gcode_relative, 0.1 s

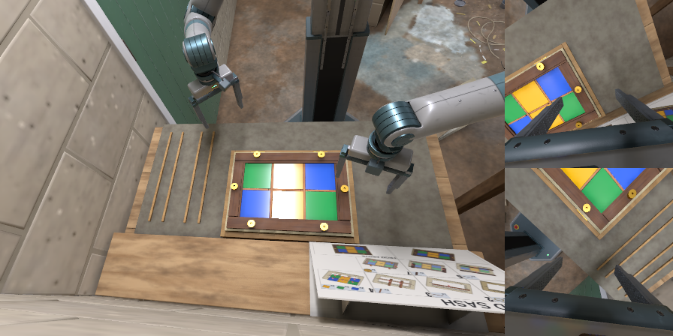R 322 -405 169, 1 0 -100, 60 -80 0, 128. L 562 30 166, 2 -1 -100, 34 94 0, 128. Base. Camera 880 -162 881, -44 -15 -89, -8 99 -13

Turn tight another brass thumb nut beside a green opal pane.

T1 G91 G1 X0.0 Y0.0 Z0.0 A0.0 B0.0 C0.0 S128.0
T2 G91 G1 X-2.2 Y2.5 Z0.4
